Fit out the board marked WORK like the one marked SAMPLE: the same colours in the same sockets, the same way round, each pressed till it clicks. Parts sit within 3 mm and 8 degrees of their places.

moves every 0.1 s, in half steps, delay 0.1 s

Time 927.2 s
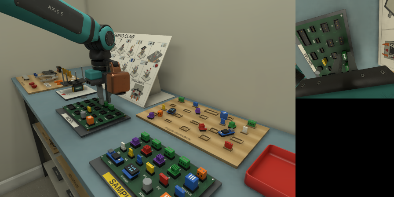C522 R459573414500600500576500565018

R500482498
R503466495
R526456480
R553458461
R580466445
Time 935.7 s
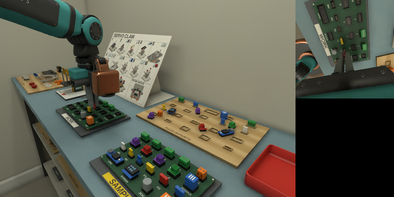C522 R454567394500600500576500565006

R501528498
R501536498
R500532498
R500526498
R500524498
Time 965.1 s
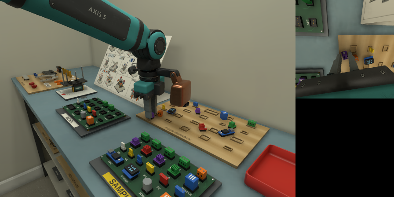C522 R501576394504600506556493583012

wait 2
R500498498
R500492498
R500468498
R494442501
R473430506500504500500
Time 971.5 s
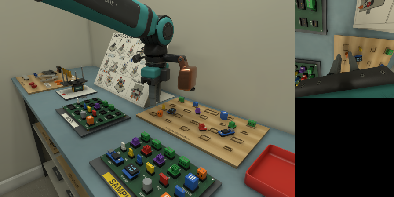C522 R508569399499600500547500588022

hold
hold
hold
R500516500
R500532500
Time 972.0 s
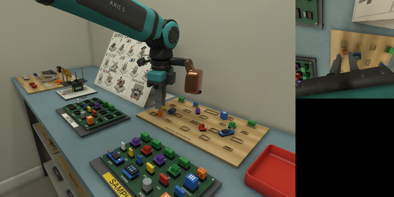C522 R509570398500600500546500589022

R500538498
R500530498500502500500
R498514499
R498506499
hold
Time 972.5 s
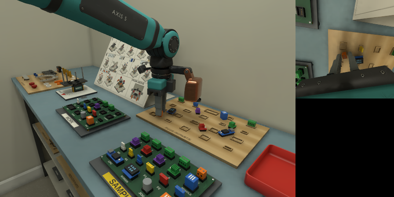C522 R510577398500600500547500588022

hold
hold
R500496500500500500478
hold
hold
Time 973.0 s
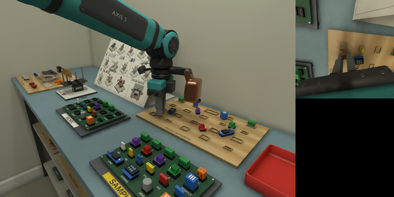C522 R510577398500600500547500588012

R498498499
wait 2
R498482499
R498454499
R487432499500504500500
R467426499500512500500
R438438498500520500500
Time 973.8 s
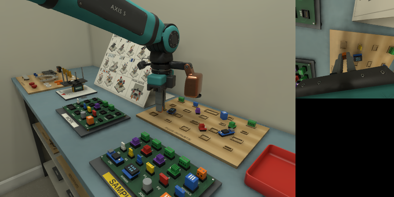C522 R509569398500600500548500588012

R414454499500526500500
R395472498500528500500
R387488498500530500500
R389500499500528502500
R395512498500528502500
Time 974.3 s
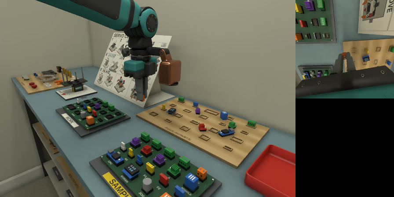C522 R489562398501600500565499576012

R413522498500524502500
R434526497500520502500
R459522499500512502500
hold
R494502499500502500500
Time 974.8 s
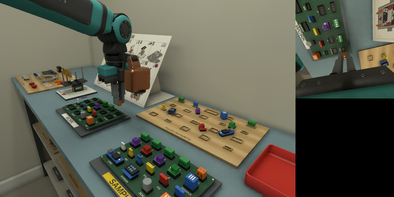C522 R473567398500600500576500565012

hold
hold
hold
R498514499
R498528499
R500536498
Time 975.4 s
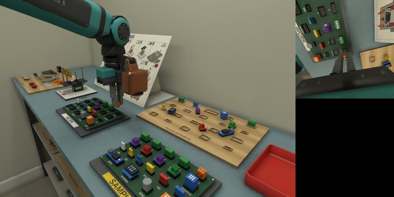C522 R473570398500600500576500565012

R500530500
R500524500
R498524499
R500524498
R500524498
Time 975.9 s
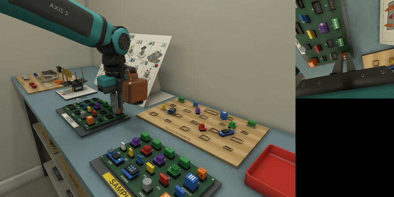C522 R473575398500600500576500565012

R500526498
R500522498
R500508498
R500494498
R500492498
R500490498
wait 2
R500490498500500500510
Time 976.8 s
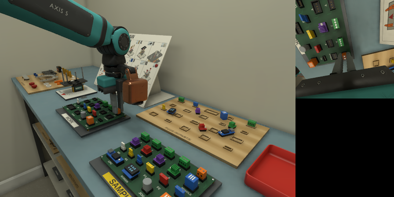C522 R473574398500600500576500565012

R500490498500500500506
hold
hold
hold
hold
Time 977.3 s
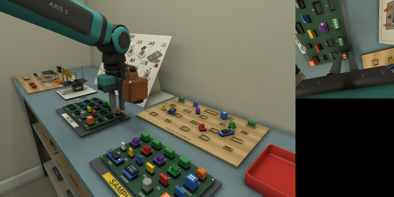C522 R473573398500600500576500565022

R498496499
R498482499
R504464501
R528454508501498498500
R559454517
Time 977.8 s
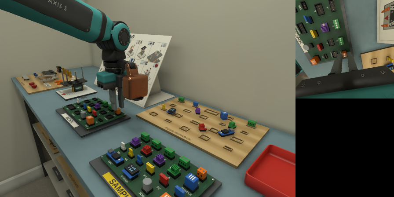C522 R474569398500600500576499565018

R590464524503498497500
R610476530503498497500
R618490532503496495500
R621500534503496495500
R614510533505496495500
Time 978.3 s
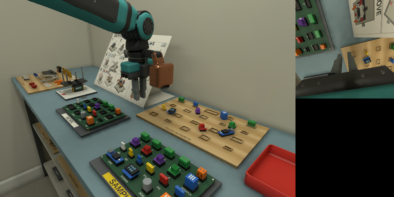C522 R497565405502600502574497567018

R605518529505498495500
R581526522503498495500
R557528516
R529520510
R511506504501500498500
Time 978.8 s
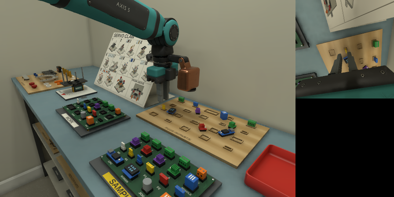C522 R514570410504600504573494568018

hold
hold
hold
R498514499500504500500
R498528499500508500500
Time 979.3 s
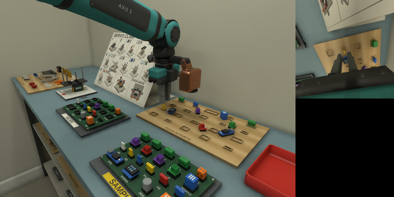C522 R514570410505600505573493568018

R498534499
R498528499
R498516499
hold
hold
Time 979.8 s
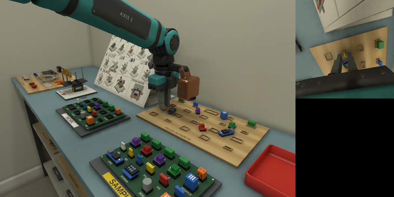C522 R514576410505600504575493565018

hold
R500496498500500500482
hold
hold
hold
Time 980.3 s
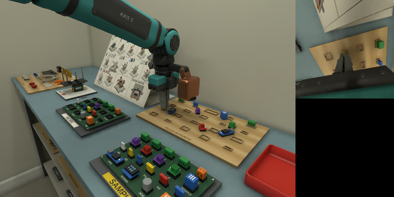C522 R514576410505600504575493565002

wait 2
R498492500
R498468499
R494442499
R469430501
R439436502
R406450503499500502500
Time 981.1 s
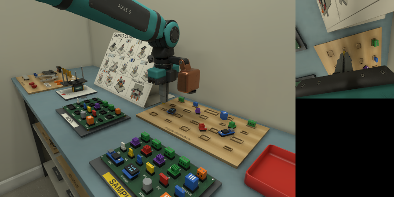C522 R512568410505600505575493565002

R384464506
R374478507497500503500
R370486506497500503500
R368492506
R368496506499500504500
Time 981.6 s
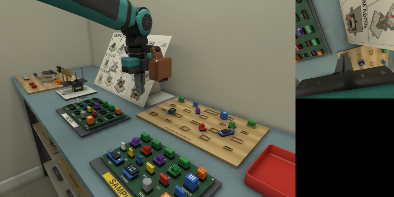C522 R487561411504600503576495565002

R368498506499500504500
R368500506499500504500
R368502506497500505500
R370508506
R378512506
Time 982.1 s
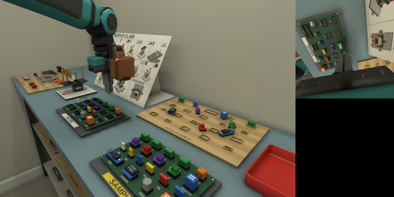C522 R458562413502600501576497565002

R388518505499500504500
R411522504
R434524501
R463516500
hold
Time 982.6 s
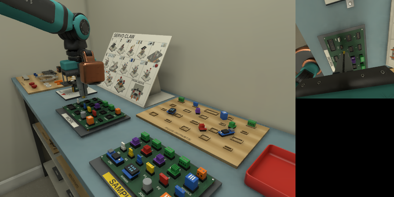C522 R438566414501600500576499565002

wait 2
R500498498
hold
R500506498
R500522498
R500532498
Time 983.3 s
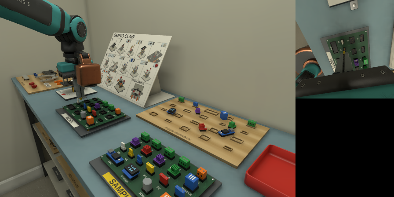C522 R436567414500600500576499565002

R500532498
R500526498500500500500
R500524498
R500524498
R500524498
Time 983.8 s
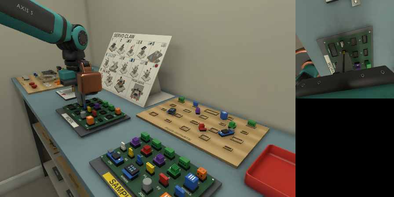C522 R437574414500600500576500565002

R500526498
hold
R500516498
R500500498
R500492498
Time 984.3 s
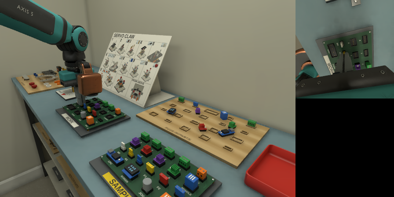C522 R437574414500600501576500565002

R500492498
hold
hold
R500490498500500500535
hold
R500492498
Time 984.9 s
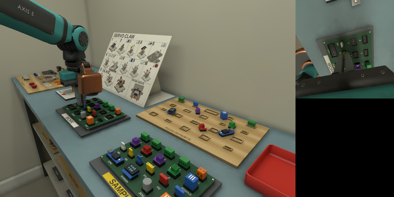C522 R437573414500600501576500565028

hold
hold
hold
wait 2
R500488498
R500474498
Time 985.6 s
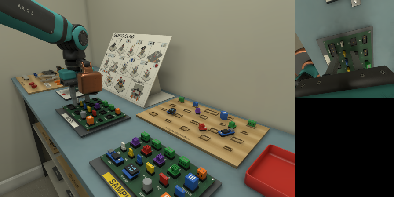C522 R437573414500600500576500565037

R518462496500498500500
R549458491500494500500
R588462488500492500500
R615472484500490500500
R631482482500488500500
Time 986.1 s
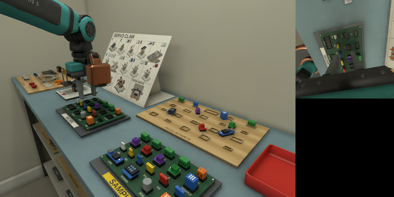C522 R449565413499600500573500568037

R637490481500488498500
R639494480500488498500
R639496480500488498500
R639496480500486498500
R639500480500486498500
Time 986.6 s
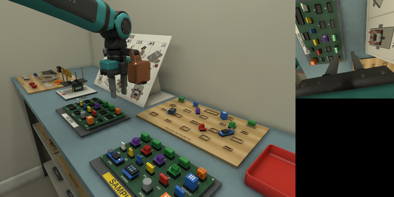C522 R479564409499600500566501575037

R639502480500486498500
R639506480500488498500
R633510481500488498500
R625516483501488498500
R607522485501490498500
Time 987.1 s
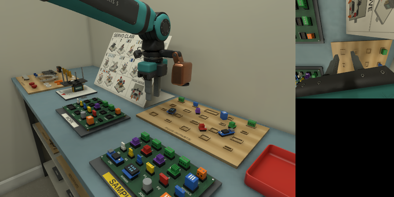C522 R509566405499600500558500581037

R582526489500492498500
R552522492
R526514496500498498500
hold
hold
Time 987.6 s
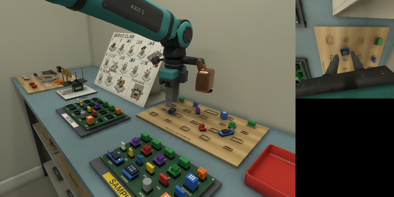C522 R520570404500600500555500583037

hold
R498514500
R498530499
R498536499
R498528499
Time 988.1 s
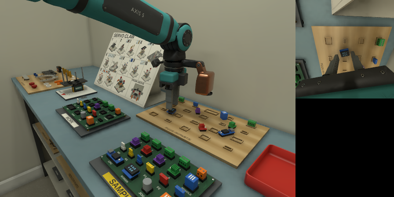C522 R520574404500600500555500583037

R498514500
hold
hold
hold
R500498498500500500463
hold
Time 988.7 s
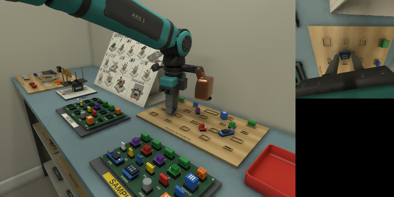C522 R520577404500600500555500583031

hold
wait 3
R498492499
R498468499
R492442500500496500500
R467428499500484500500
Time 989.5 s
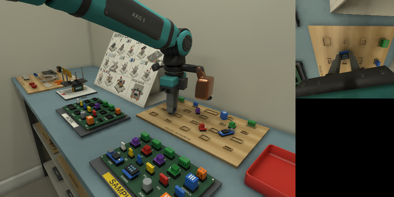C522 R520574404500600500555500583027

R434434497500468500500
R399448497500454500500
R377464494500444500500
R365478494500440500500
R361486493500440500500
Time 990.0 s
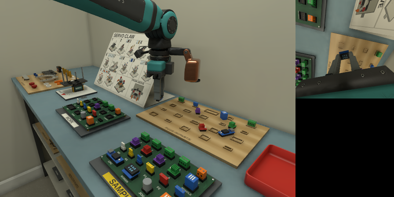C522 R503563403501600500529500596027

R359492494500442502500
R359496494500442502500
R361498495500440502500
R361500495500440502500
R361502495500440502500
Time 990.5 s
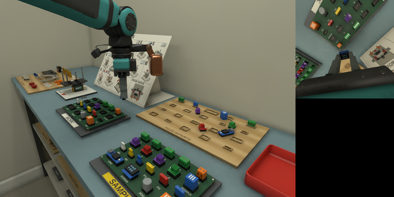C522 R472562402501600500483500599027

R361506493500442502500
R369512493500444502500
R380516495500448502500
R405520495500458502500
R429522496500468502500
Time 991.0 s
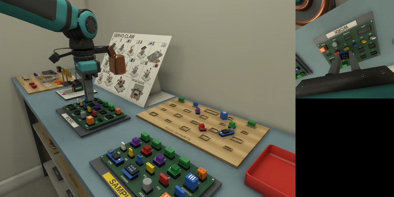C522 R444564401501600500444501583027

R460516497
hold
hold
hold
R498514499
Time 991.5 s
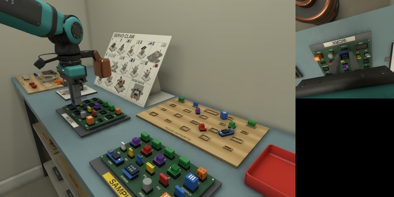C522 R437567401500600500435500576027

R498528499502498500500
R498536499
R500530498
R500524500500500500500
R500524498
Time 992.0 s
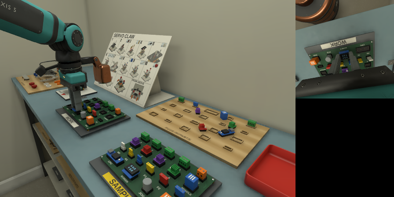C522 R437573401500600500435500576027

R500524498
R500526498
R500526498
R500524498
R498508499
R498494499
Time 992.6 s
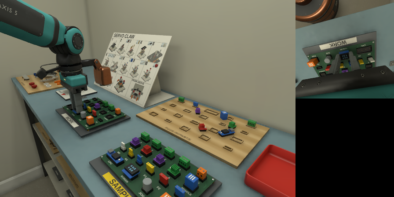C522 R437574401500600501435500576027

R498490499
hold
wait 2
R500490498500500500510
R500490498500500500506
hold
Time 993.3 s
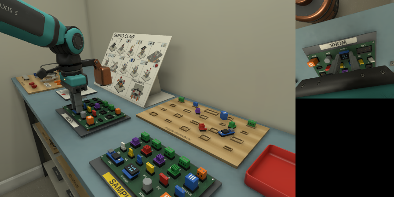C522 R437574401500600501435500576034

hold
hold
hold
R500488498
R500474498
